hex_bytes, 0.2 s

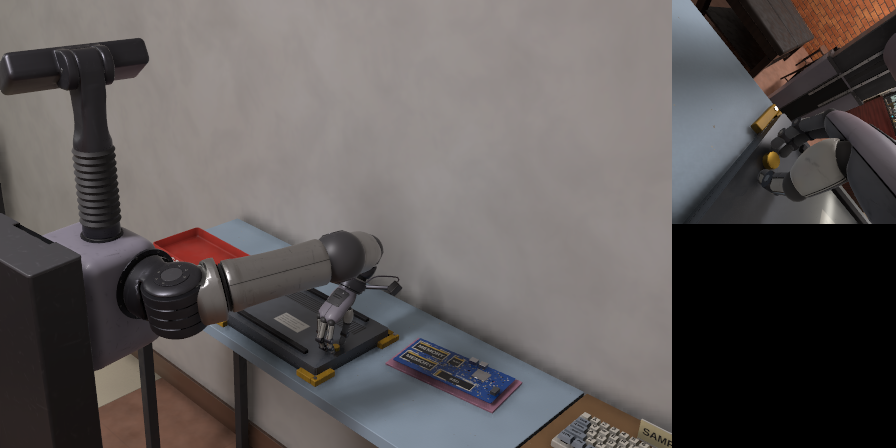R 25 947 1435, 0 100 0, -69 0 -73, 25, tips 13 21 104, 20 58 105, 5 59 106, -8 34 55. Base. Camera 991, 1 43 90, 100 -3 0

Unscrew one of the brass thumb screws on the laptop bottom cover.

8097FE80A80C7FAD42B03800800800800800800800800800800800800800800800
